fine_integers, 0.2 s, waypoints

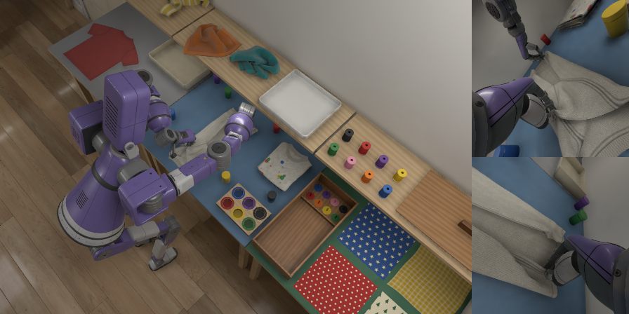R 680 -20 752, 14 -31 -94, 23 93 -27, 0, tips 16 43 122, 21 55 125, 4 53 123, -13 51 121. L 394 72 764, 3 23 -97, -99 16 0, 0, tips 16 -43 122, 22 -57 125, 4 -54 124, -13 -52 122. Base. Camera -7 -773 2353, 30 36 -88, 78 -62 1
67998,-2029,75201,3161,29179,-4404,0,1580,4308,12211,2099,5508,12505,382,5292,12325,-1271,5071,12137,39364,7209,76406,-19167,22491,2340,0,1559,-4316,12224,2152,-5688,12508,417,-5428,12408,-1276,-5205,12183,0,0,0

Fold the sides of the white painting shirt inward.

67987,-1964,75047,3147,29169,-4421,0,1701,5182,11898,2059,4671,12202,393,5184,12273,-1272,5064,12138,39404,7617,75922,-19169,22382,2308,0,1657,-5148,11893,2076,-4899,12209,432,-5248,12313,-1277,-5244,12185,-1,0,0
